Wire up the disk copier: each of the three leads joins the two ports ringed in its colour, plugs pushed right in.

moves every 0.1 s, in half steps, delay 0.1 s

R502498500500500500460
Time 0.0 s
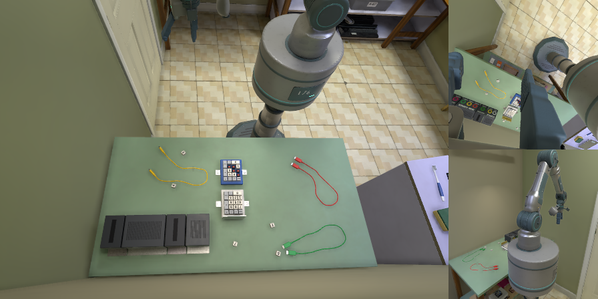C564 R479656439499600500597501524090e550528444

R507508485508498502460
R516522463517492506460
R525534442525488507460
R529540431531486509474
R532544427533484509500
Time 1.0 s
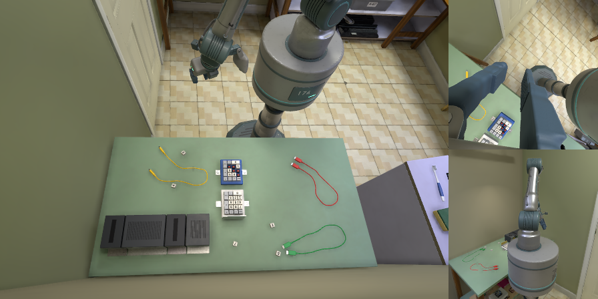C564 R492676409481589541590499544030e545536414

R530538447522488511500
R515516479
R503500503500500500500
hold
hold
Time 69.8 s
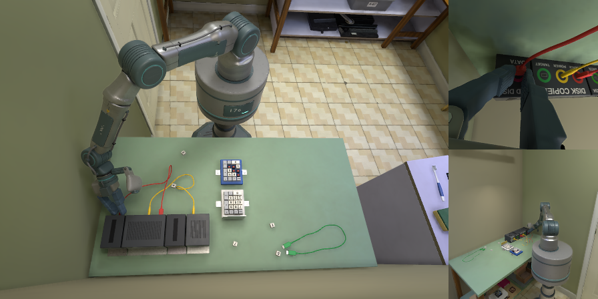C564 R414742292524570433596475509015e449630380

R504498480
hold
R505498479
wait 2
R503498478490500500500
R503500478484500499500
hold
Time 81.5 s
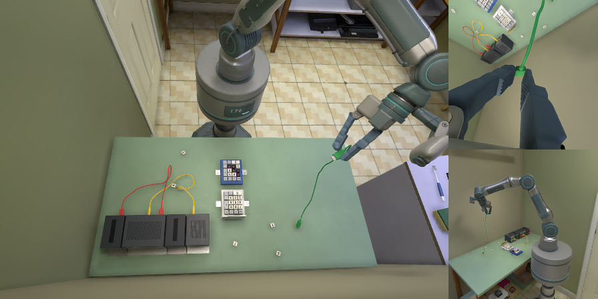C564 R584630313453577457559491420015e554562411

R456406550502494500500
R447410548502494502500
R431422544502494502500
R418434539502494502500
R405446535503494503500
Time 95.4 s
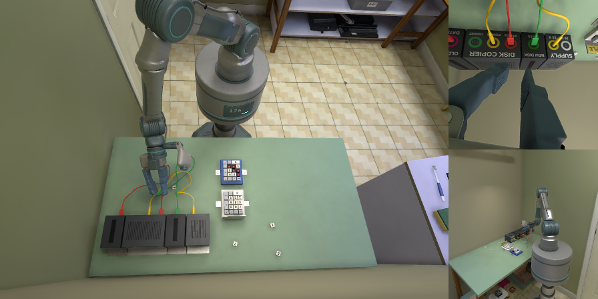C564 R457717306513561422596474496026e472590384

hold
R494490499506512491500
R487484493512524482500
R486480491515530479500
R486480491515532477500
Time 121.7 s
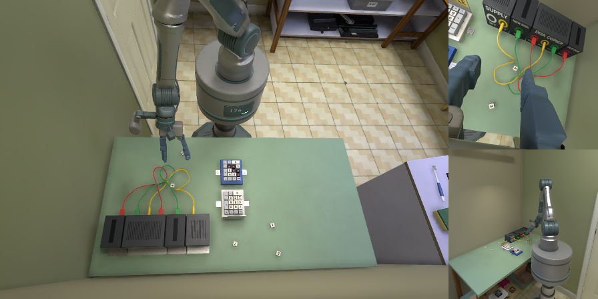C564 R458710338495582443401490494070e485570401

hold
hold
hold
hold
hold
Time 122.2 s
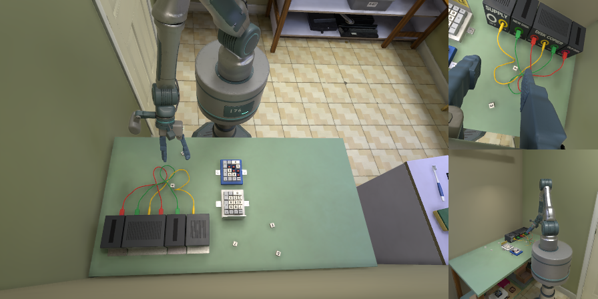C564 R458710338495582443401490494070e485570402

hold
hold
hold
hold
hold
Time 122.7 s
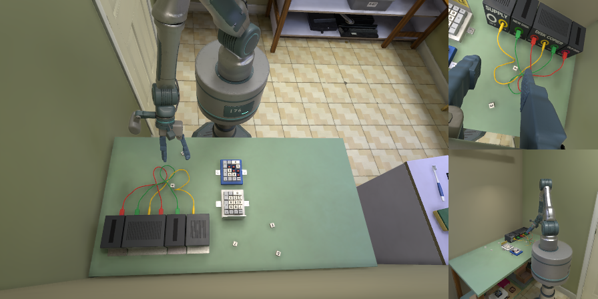C564 R458710338495582443401490494070e485570402

done
